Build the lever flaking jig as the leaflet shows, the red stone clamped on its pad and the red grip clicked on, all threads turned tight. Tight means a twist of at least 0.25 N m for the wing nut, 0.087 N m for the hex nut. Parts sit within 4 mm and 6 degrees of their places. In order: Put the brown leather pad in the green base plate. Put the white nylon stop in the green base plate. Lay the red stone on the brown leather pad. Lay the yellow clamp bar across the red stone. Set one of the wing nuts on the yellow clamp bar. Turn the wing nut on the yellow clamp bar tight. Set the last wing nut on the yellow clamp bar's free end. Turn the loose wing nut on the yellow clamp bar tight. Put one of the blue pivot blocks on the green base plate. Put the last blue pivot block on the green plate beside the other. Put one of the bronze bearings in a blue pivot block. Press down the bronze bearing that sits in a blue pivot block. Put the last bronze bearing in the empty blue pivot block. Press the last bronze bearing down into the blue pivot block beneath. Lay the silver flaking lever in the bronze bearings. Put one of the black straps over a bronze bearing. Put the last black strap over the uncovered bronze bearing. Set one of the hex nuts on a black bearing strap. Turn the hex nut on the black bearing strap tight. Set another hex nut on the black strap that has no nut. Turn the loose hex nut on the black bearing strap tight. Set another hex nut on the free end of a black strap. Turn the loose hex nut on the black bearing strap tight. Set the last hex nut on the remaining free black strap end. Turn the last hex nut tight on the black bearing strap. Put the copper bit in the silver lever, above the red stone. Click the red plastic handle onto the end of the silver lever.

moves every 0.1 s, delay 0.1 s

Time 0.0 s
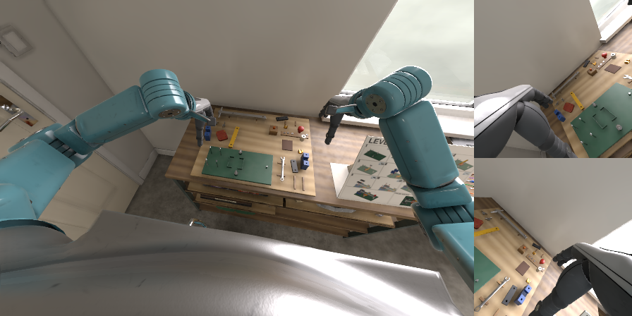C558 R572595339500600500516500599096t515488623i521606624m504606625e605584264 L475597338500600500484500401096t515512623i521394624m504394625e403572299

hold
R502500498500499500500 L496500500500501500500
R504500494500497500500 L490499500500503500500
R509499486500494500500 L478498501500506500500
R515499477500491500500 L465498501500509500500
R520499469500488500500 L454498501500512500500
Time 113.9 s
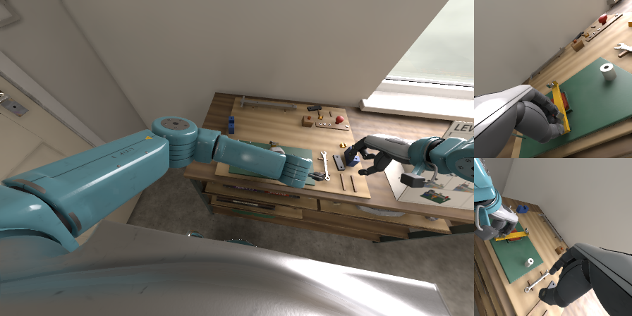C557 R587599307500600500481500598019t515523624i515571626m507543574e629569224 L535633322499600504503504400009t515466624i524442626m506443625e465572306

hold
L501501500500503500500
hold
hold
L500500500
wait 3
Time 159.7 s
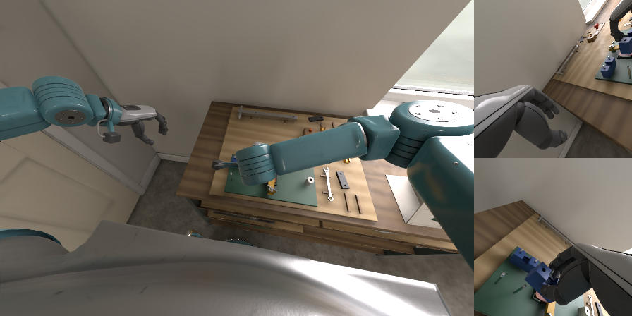C558 R511616313500600500528500596020t516529624i523564625m506564625e575554295 L436599332500600500451500413033t515477624i523430626m507429626e369539264

R471503498500489501500e483507501
R483505499500493501500
R493504499
Rt501525491i499486495m500487494
hold
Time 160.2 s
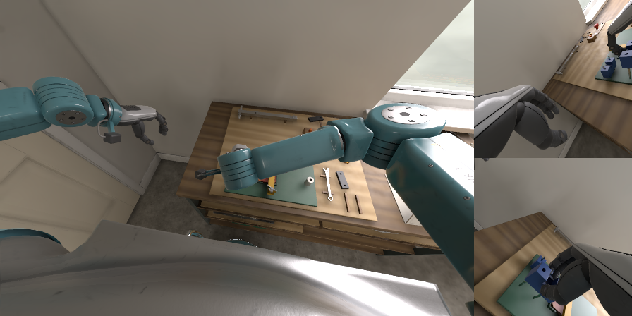C558 R502618313500600500516500599020t515529624i523564625m506564625e569556295 L436600332500600500451500413033t515477624i523430626m507429626e369539264

hold
hold
hold
hold
R500499501501500499500
R500500502501501497500
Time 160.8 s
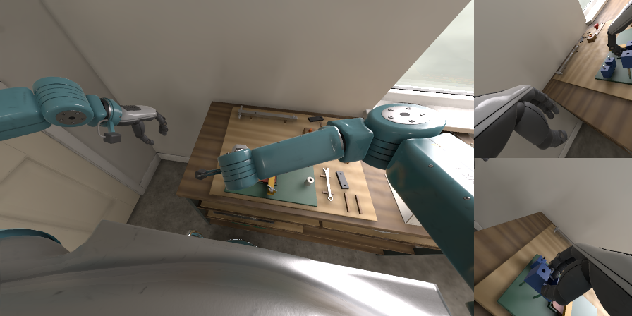C558 R502618313500600501516499599020t514529624i524563625m507564625e569556295 L436600332500600500451500413033t515477624i523430626m507429626e369539264

R500501502500501496500
R500503501t503526491
R500505501
R500506500
R500504500500500499500
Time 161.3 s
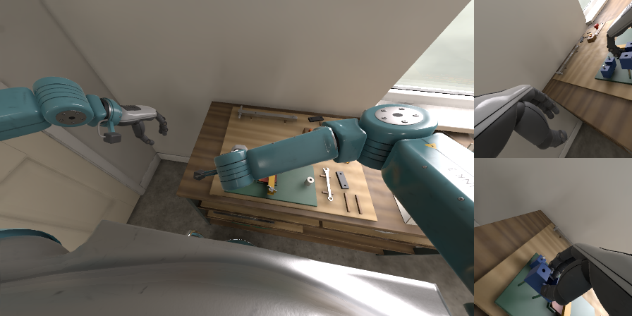C558 R502620314504600501517499599020t515528624i524563625m507564625e567557295 L436600332500600500451500413033t515477624i523430626m507429626e369539265

R500502500
hold
hold
hold
R500505501
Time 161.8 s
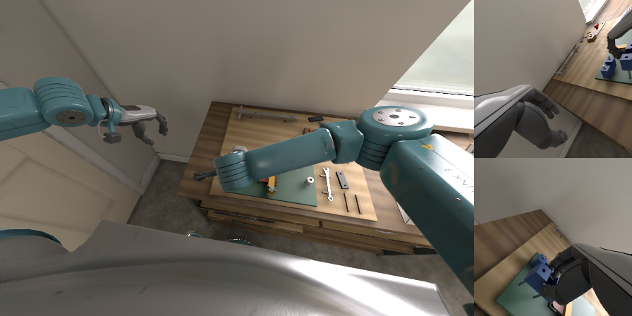C558 R502621314505600501517499599020t515528624i524563625m507564625e567557295 L436600332500600500451500413033t515477624i523430626m507429626e369539265

R500512500
R500519500t503527491
R500522501
R500522500500501501500e497510497
R500520500
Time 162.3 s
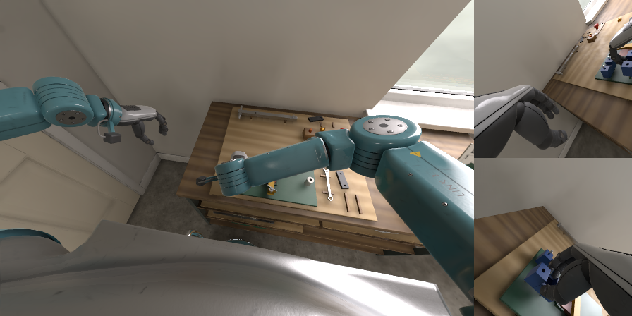C558 R502630314504600500518499598020t515528624i524563625m507564625e566562294 L436600332500600500451500413033t515477624i523430626m507429626e369539265

R499515500
R499509500
R500504500
hold
Rt504527490
R500501500
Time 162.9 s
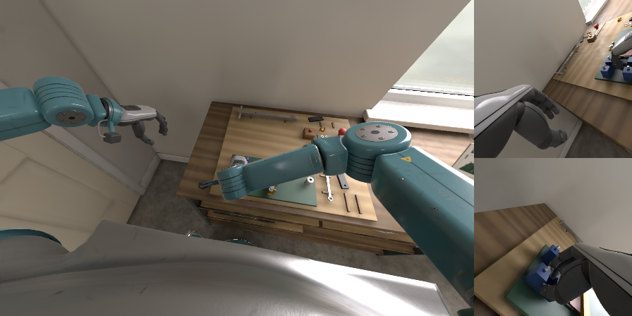C558 R502634314504600500518499598020t516528624i524563625m507564625e565565293 L436600332500600500451500413033t515477624i523430626m507429626e369539265

hold
R500500500
hold
hold
hold
R500500500
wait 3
Rt502520494i498491498m499491497
Rt501506498i499497499m500497499
Rt500499500i500501500m500501500
Rt500499500m500501500
Rt500499500i500502500m500502500
Rt500498500i500502500m500502500
Rt500495500i500505500m500505500
Rt500496500
Rt500498500
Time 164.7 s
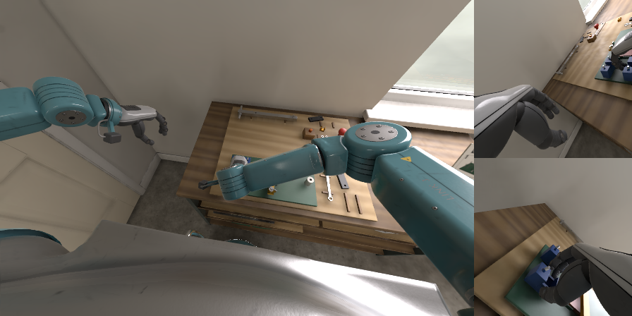C558 R502634314504600500518499598030t515523624i524568625m507569625e565565293 L436600332500600500451500413033t515477624i523430626m507429626e369539265

hold
hold
Rt500501500
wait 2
R500499500
R500495500
R500489500
R500480500
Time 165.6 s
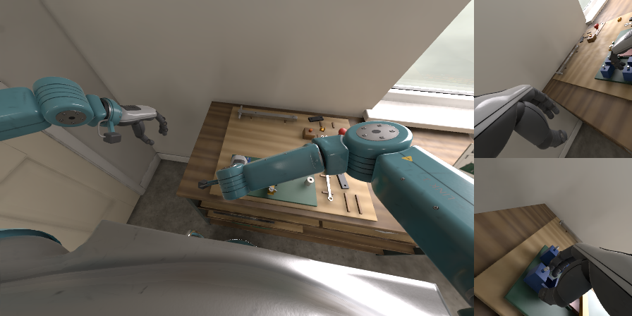C558 R502632314504600500518499598033t515523624i524570625m507571625e566564293 L436600332500600500451500413033t515477624i523430626m507429626e369539265

R500474500
R500476500
R500484500
R500492500
hold
